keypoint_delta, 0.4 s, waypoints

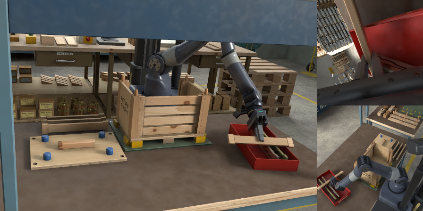R 489 574 1280, 5 57 -82, -5 82 57, 11. Base. Camera 635, 3 34 94, 99 -10 0

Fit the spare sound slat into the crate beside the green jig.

R429358522506536525505516519 B500500500
